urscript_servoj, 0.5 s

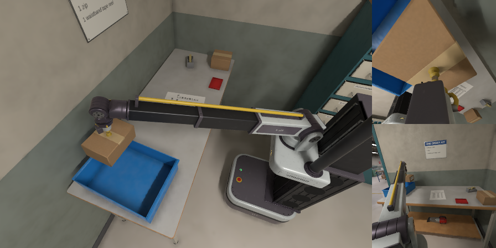R joints -27 105 258 258 -4 -95 -33, 942 439 264, 19 1 -98, 84 -52 16, 0. Torso joints 552. Camera 446 760 943, 21 -58 -79, -94 -34 0
servoj([-0.4721, 1.8375, 0.258, 0.258, -0.0766, -1.6636, -0.5681])
rq_move(255)
set_torso([0.552])

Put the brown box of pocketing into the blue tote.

servoj([-0.5423, 1.7459, 0.273, 0.273, -0.1074, -1.6915, -0.4864])
